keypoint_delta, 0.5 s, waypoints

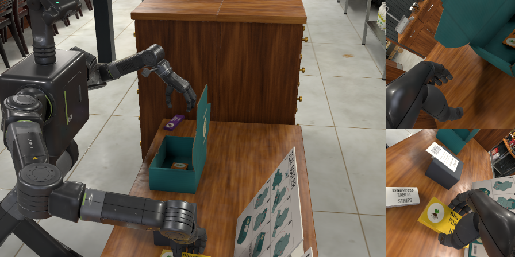R -30 848 1019, 0 100 -1, 21 1 98, 53, tips 16 12 124, 21 80 125, 4 80 125, -12 80 122, -27 76 109. L -57 779 1834, 3 100 8, -92 0 40, 65, tips 15 -7 124, 21 -86 125, 4 -86 125, -13 -87 121, -27 -89 109. Base. Camera 929, 0 43 90, 100 0 0

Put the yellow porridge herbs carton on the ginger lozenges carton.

R447454675474500529524499471t500515498i500491499m500495499r500498500l500500500 L499499500497501502505501498t500500500i500500500m500500500r500500500 B500500500
